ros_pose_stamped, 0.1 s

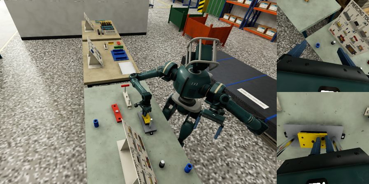R 406 -162 72, 0 0 -100, -25 -97 0, 16. L 442 303 343, 66 12 -75, 18 -98 0, 104. Base. Camera 1081 326 1024, -58 -49 -65, -69 73 6
right_pose: {position: {x: 0.4058, y: -0.1618, z: 0.0718}, orientation: {x: 0.992, y: -0.127, z: 0.002, w: 0.000}}
right_gripper: {position: 0.0164}
left_pose: {position: {x: 0.4425, y: 0.3029, z: 0.3432}, orientation: {x: -0.930, y: -0.085, z: -0.355, w: 0.031}}
left_gripper: {position: 0.1036}
base: {forward: 0.0000, left: 0.0000, turn_left: 0.000}

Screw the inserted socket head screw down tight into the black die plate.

right_pose: {position: {x: 0.4058, y: -0.1618, z: 0.0718}, orientation: {x: 0.992, y: -0.128, z: 0.002, w: 0.000}}
right_gripper: {position: 0.0197}
base: {forward: -0.0001, left: -0.0001, turn_left: 0.000}
